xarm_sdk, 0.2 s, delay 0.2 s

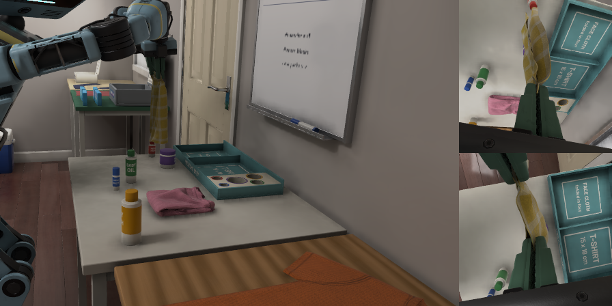R 567 -10 1106, 11 24 -96, 99 6 13, 3. L 559 76 1110, 15 -31 -94, 99 5 15, 2. Base. Camera 257 -1467 1248, 36 89 -26, 93 -36 7
right.set_servo_cartesian([566.7, -9.7, 1106.1, 172.3, -13.2, 95.1])
right.set_gripper_position(23)
left.set_servo_cartesian([559.3, 76.1, 1109.8, 171.1, 18.0, 90.1])
left.set_gripper_position(17)
base.move(0.0, 0.0, 0.0)

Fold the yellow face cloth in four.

right.set_servo_cartesian([566.9, -10.4, 1106.1, 172.2, -13.2, 95.1])
right.set_gripper_position(41)
left.set_servo_cartesian([559.4, 76.1, 1109.9, 171.1, 17.9, 90.1])
left.set_gripper_position(0)
base.move(2.7, -57.9, 3.7)
